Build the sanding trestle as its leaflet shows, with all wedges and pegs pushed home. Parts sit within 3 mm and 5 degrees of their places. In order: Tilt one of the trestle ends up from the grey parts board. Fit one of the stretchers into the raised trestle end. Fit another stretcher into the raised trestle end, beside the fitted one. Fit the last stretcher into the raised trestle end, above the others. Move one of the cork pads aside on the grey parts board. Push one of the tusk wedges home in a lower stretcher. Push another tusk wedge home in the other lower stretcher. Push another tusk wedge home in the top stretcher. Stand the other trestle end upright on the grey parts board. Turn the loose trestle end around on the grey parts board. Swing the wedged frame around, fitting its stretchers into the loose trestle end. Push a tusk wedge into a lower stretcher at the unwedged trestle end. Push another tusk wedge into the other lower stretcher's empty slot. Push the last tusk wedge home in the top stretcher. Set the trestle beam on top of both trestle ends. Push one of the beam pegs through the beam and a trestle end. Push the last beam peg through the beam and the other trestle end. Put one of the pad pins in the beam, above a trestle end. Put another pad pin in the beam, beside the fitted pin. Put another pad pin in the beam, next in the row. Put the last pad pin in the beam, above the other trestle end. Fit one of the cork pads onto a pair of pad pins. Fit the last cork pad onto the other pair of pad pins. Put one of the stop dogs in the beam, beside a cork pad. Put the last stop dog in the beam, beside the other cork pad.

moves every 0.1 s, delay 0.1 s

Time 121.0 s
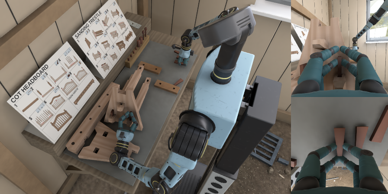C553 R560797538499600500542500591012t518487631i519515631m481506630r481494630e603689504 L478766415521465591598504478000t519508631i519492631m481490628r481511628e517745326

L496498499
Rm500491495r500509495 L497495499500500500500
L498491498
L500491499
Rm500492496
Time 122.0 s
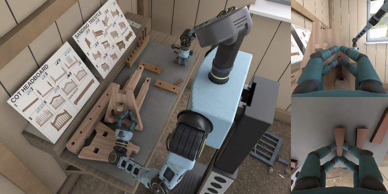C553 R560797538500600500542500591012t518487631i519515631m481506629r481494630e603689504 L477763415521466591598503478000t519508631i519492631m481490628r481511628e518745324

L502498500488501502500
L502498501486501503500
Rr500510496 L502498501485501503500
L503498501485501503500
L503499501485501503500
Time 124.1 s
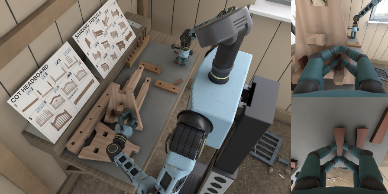C553 R560797538500600500542500591012t518487631i519515631m481506630r481494630e603689504 L478768417526509596597497475000t519508631i519492631m481490628r481511628e514741310

L500505499
L501502500499500500500
hold
hold
hold
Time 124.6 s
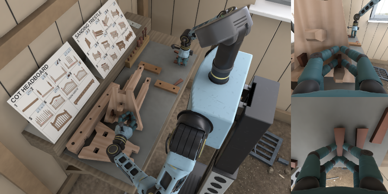C553 R560797538500600500542500591012t518487631i519515631m481506630r481494630e603689504 L478770417526510596597497475000t519508631i519492631m481490628r481511628e514741311

hold
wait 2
R489487484503501501500 Lm500508497r500492497
R476473469507503503500 Lm500499500r500500501
R466461456509504504500 Lt500502500i500498500m500498500r500502500
R462457449510505504500 L500499496t500505500i500495500m500496500r500504500
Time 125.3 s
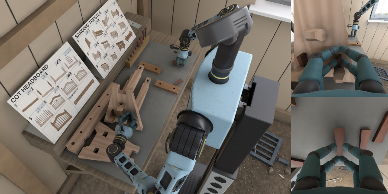C553 R554791531498600506544496590012t518487631i519515631m481506630r481494630e605683505 L478770417526510596597497475001t519509631i519492631m481488628r481512629e514741311

R460456447510505504500 L494493479501499499500t500514500i500486500m500489501r500512501
R459455447511505504500 L489487462501498497500i500487500m500485502r500514502e501489473
R459455448511505505500 L486479462501495491500m500490502r500509502
R459454448511505505500 L487473472502493485500m500498502r500502502
R459455448510504505500 L488469485502491480500
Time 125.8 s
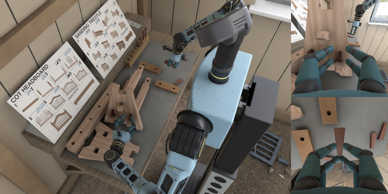C553 R539775512494598520550486585012t518487631i519515631m481506630r481494630e605678505 L474765407522508597597490479029t519522631i519478631m481475630r481524630e515738303

R459455449508502504500 L488468492502491478500m500502501
R459456449505499504500 L489468495502490477500
R460457449503496503500 L489468496503490477500
R460458448500491503500 L490468496503490477500
R461458447497487503500 L490467496503490477500
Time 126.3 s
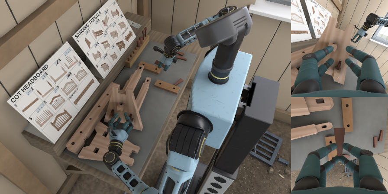C553 R523758492488596527550482585012t518487631i519515631m481506630r481494630e599692505 L469753405510500599592462491029t519523631i519477631m481477631r481523631e516735297

R460458446494484502500 L489467497502489477500
R460459446492481502500 L489467497502489478500
R460459446491479502500 L490467497502489478500
R460460446490478502500 L490467497502490478500
R460460446490477502500e439509493 L490467497502490477500
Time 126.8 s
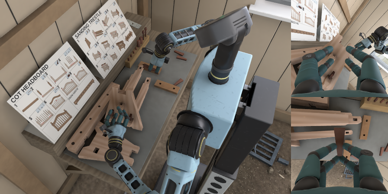C553 R507742471481597513528492596012t518487631i519515631m481506630r481494630e581707503 L464740404495497600577436502029t519523631i519477631m481477631r481523631e517731291

R460461445490477502500e438495495 L490467497502490477500
R460463444491478503500e438489493 L490467496502489478500
R460467443492479504500e440485490 L490467496502489478500
R460473440494480506500e442489484 L490467497502489478500
R460479438496481508500 L491468497502490479500
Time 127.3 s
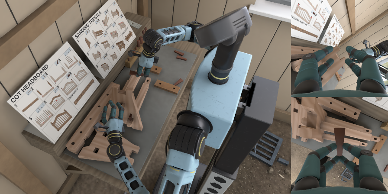C553 R492730452476597498502503600012t518487631i519515631m481506630r481494630e561705501 L460729403482498598556418509029t519523631i519477631m481477631r481523631e513725286

R460486436498483510500 L494477498502493485500
R461492434500484512500
R461496434502485514500 L499494499501498496500
R463499436502487515500
R474500453501490511500
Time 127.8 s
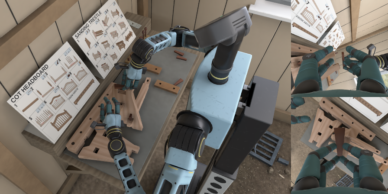C553 R475726425464593491478501598012t518487631i519515631m481506630r481494630e536703487 L457722402474500597541409511029t519523631i519477631m481477631r481523631e507716281

R485500472
R495500489500497504500
hold
hold
hold
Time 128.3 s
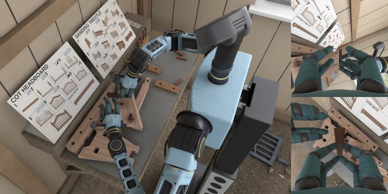C553 R471726417459591489473499596012t518487631i519515631m481506630r481494630e533703483 L457722402474500597541409511029t519523631i519477631m481477631r481523631e507716281

hold
hold
R501499501 L502500501
hold
hold
